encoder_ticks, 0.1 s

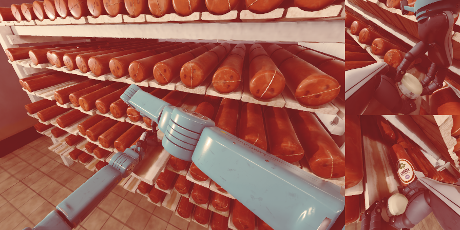R joints 85 -14 -64 10 29 -107 114, 578 -167 1333, 0 0 -100, -12 -99 0, 55, tips 16 11 125, 21 81 125, 4 80 126. L joints 50 -1 -62 57 -148 9 -88, 580 -165 1304, 9 -97 -24, -100 -9 0, 56, tips 15 -10 125, 20 -81 125, 4 -82 125. Torso joints 653. Camera 96 -32 1733, 80 -29 -52, -34 -94 0
3017,1892,1320,2162,2376,831,3348,55,16,11,125,21,81,125,4,80,126,2612,2041,1348,2701,359,2149,1045,56,15,-10,125,20,-81,125,4,-82,125,653

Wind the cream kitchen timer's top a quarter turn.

3028,1872,1320,2116,2376,852,3336,41,16,13,125,21,80,125,4,79,126,2610,2040,1351,2701,355,2149,1043,41,15,-30,123,20,-68,123,4,-74,124,653
